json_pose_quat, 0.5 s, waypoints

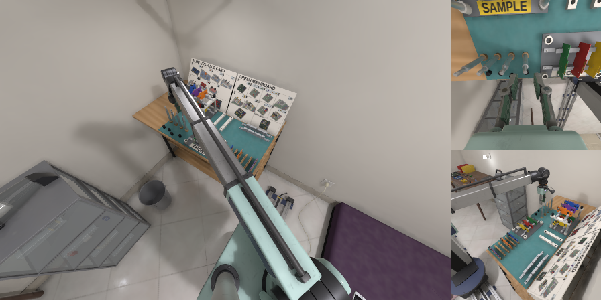R 473 849 189, 0 0 -100, 0 -100 0, 30. Base. Camera 15 210 826, 47 32 -82, 56 -83 0
{"arm": {"position": [0.473, 0.849, 0.189], "rotation": [0.001, 1.000, 0.001, 0.001], "gripper": 0.030}, "base": [0.000, 0.000, 0.000]}

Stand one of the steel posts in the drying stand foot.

{"arm": {"position": [0.474, 0.851, 0.097], "rotation": [0.000, 1.000, 0.001, 0.001]}}
